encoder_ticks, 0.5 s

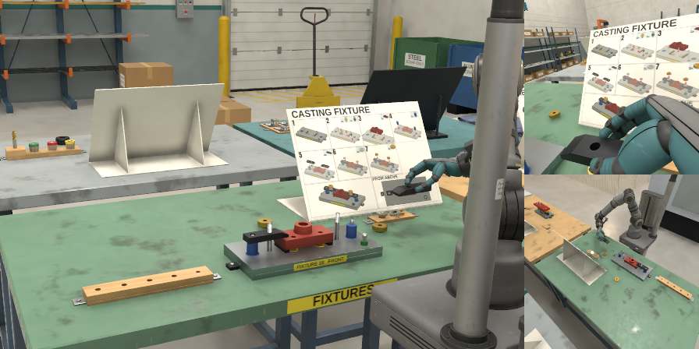R joints 27 20 -21 118 75 79 -74, 412 -99 126, 4 80 -60, 100 1 9, 22, tips 11 21 104, 20 54 105, 6 58 105. Torso joints 523. Base. Camera -773 899 578, 86 -43 -28, -44 -90 2
2361,2273,1804,3392,2902,2949,1202,22,11,21,104,20,54,105,6,58,105,523,0,0,2048

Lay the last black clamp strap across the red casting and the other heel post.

2361,2274,1804,3391,2901,2950,1202,8,14,41,99,19,45,102,5,47,101,523,-5,129,2048
